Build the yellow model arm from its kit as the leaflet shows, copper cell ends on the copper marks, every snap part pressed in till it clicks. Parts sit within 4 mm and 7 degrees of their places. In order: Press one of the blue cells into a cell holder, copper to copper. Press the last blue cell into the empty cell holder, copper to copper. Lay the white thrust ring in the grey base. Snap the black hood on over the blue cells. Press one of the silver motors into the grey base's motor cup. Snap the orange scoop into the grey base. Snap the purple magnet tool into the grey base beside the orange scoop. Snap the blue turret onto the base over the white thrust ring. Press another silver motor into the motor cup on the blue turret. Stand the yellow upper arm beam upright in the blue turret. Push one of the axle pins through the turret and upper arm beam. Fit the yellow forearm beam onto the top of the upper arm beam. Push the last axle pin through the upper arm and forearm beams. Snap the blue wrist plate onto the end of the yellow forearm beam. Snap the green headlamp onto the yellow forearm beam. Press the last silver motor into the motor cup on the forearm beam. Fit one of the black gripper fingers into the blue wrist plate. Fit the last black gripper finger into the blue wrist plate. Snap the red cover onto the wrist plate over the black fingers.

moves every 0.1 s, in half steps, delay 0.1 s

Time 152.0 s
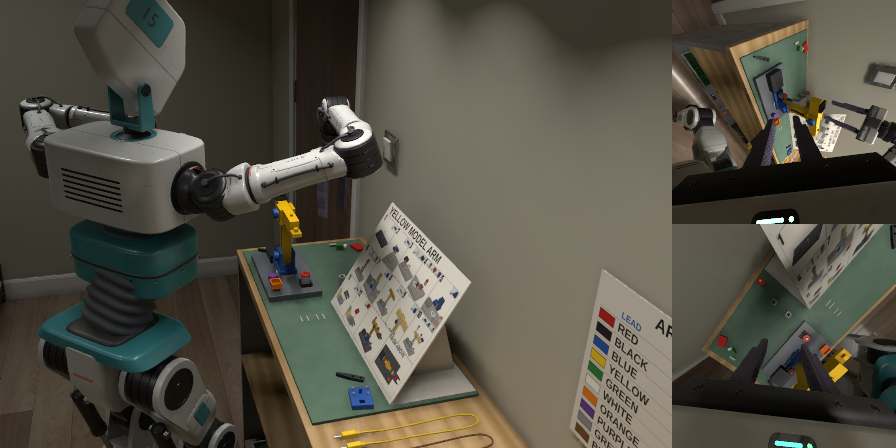C524 R501673662500600500433499426060e513609588 L418671690571566475570433524034e295626716

L411486567495478548500e488460485
L411486567497476547500e496458489
L412484569502476548500e504462494
L410484569504476547500e509466497
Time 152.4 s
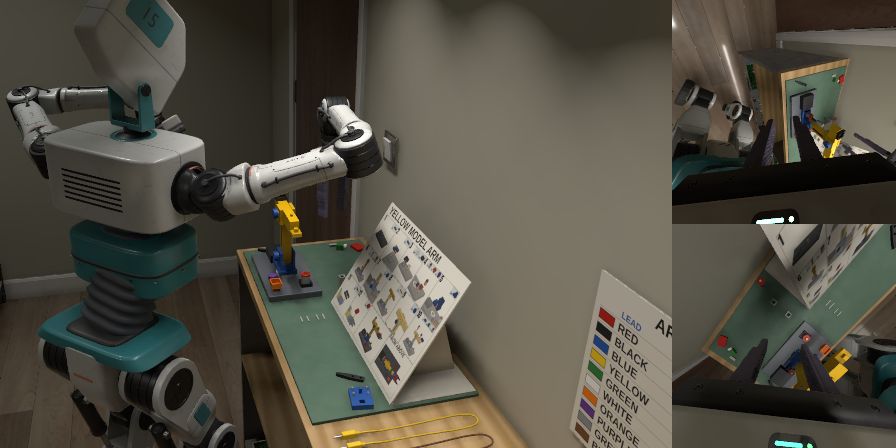C524 R501672662500600500433500426060e513608588 L399668705547587483584462538034e293618713

L410484569506474547500e515468499
L410482569508474548500e517466500
L410480569509474545500e518462498
L416480563511478538500e513468495
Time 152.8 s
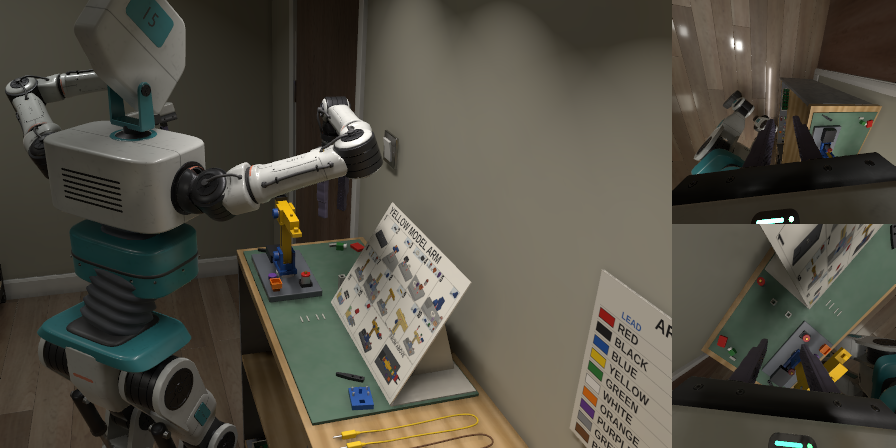C524 R501673662500600499433500426060e513609588 L379665720517598494584489553034e295612712

L430482554509486526500e502482495
L447486542506494517500
L464492529
L479494518
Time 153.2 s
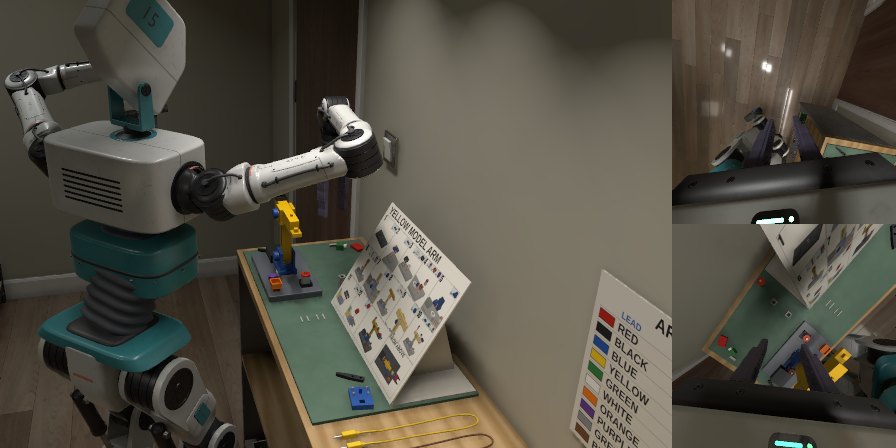C524 R501672662500600500433500426060e513608588 L366661731501600499580500560034e294610711

hold
hold
hold
hold
